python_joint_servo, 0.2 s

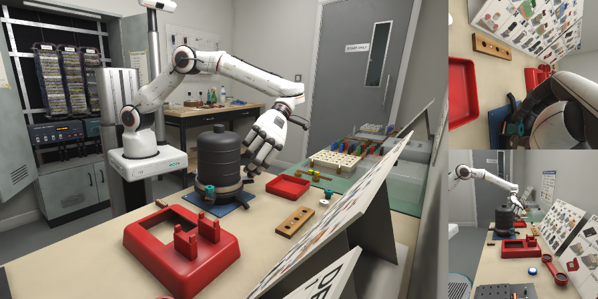R joints -31 43 69 -81 111 36, 636 153 93, -40 -41 -82, 71 -71 0, 21, tips 21 45 176, 34 87 179, 9 87 178, -14 58 94, -30 55 84. Torso joints 465. Base. Camera 1123 -361 361, -74 61 -29, 63 77 1
arm.servo_j([-0.533, 0.745, 1.209, -1.405, 1.945, 0.623])
arm.gripper.move(0.021)
arm.move_thumb(0.021, 0.045, 0.176)
arm.move_index(0.034, 0.087, 0.179)
arm.move_middle(0.009, 0.087, 0.178)
arm.move_ring(-0.014, 0.058, 0.094)
arm.move_little(-0.030, 0.055, 0.084)
torso.move(0.465)
base.move(0.000, 0.000, 0.000)

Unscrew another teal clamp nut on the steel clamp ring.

arm.servo_j([-0.516, 0.814, 1.096, -1.448, 2.096, 0.573])
arm.gripper.move(0.019)
arm.move_thumb(0.021, 0.045, 0.177)
arm.move_index(0.034, 0.087, 0.178)
arm.move_middle(0.009, 0.087, 0.177)
arm.move_ring(-0.015, 0.058, 0.094)
arm.move_little(-0.030, 0.055, 0.085)
